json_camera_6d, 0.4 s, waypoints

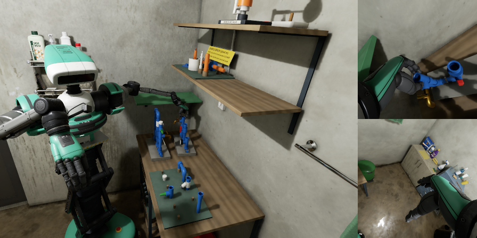R -314 170 627, -7 90 42, 72 34 -60, 96, tips 15 -12 123, 21 106 124, 4 106 125, -13 107 122, -28 104 102. L 39 -13 1730, -11 90 43, -93 6 -36, 21, tips 14 -28 124, 23 -64 125, 6 -64 125, -10 -43 56, -22 -42 51. Base. Camera 939, 7 -91 -42
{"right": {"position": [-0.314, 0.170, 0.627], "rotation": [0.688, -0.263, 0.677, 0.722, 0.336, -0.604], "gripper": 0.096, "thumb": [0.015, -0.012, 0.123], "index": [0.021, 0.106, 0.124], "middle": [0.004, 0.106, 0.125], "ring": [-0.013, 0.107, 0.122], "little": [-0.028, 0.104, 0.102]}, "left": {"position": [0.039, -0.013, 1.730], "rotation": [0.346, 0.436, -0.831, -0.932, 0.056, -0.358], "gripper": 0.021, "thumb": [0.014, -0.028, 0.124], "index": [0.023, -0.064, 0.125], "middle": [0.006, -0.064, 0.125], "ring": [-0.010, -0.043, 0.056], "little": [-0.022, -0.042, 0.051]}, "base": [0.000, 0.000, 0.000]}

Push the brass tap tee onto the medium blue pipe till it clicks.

{"right": {"position": [-0.314, 0.170, 0.627], "rotation": [0.688, -0.264, 0.676, 0.723, 0.333, -0.605], "gripper": 0.096, "thumb": [0.015, -0.012, 0.123], "index": [0.021, 0.106, 0.124], "middle": [0.004, 0.106, 0.125], "ring": [-0.013, 0.107, 0.122], "little": [-0.028, 0.104, 0.102]}, "left": {"position": [0.037, -0.006, 1.734], "rotation": [0.346, 0.436, -0.831, -0.932, 0.057, -0.358], "gripper": 0.006, "thumb": [0.018, -0.063, 0.109], "index": [0.021, -0.048, 0.119], "middle": [0.005, -0.045, 0.116], "ring": [-0.010, -0.042, 0.056], "little": [-0.021, -0.041, 0.052]}, "base": [0.000, 0.000, -0.001]}
